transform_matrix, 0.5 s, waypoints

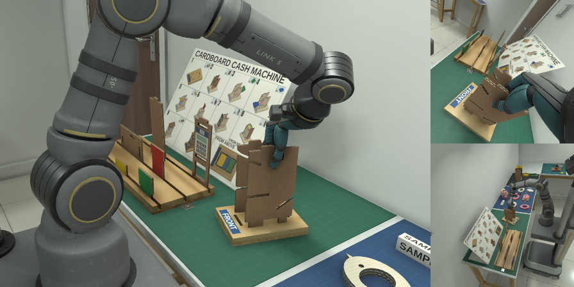R 423 -1 137, -12 4 -99, 31 95 0, 3, tips 13 31 105, 18 46 106, 4 46 105. Base. Camera -80 -546 473, 52 76 -38, 83 -55 3
matrix: -0.944 0.306 -0.122 0.423 0.303 0.952 0.044 -0.001 0.130 0.005 -0.992 0.137; gripper: 0.003; thumb: 0.013 0.031 0.105; index: 0.018 0.046 0.106; middle: 0.004 0.046 0.105
base: 0.000 0.000 0.000

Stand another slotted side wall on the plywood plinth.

matrix: -0.944 0.305 -0.122 0.423 0.302 0.952 0.044 -0.001 0.130 0.005 -0.992 0.132; gripper: 0.000; thumb: 0.016 0.050 0.097; index: 0.017 0.032 0.100; middle: 0.004 0.041 0.103
